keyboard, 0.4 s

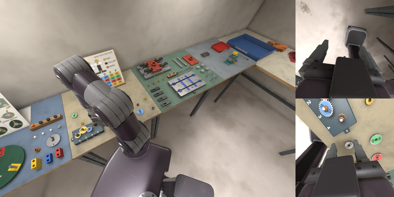R -308 725 337, -1 100 0, -14 0 99, 52. L -481 590 -218, 0 100 0, 30 0 95, 94. Base. Head -72 54. Camera 826, 0 81 58, 100 0 0

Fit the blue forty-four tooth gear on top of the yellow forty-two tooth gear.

R> d81 f8 w38 z9
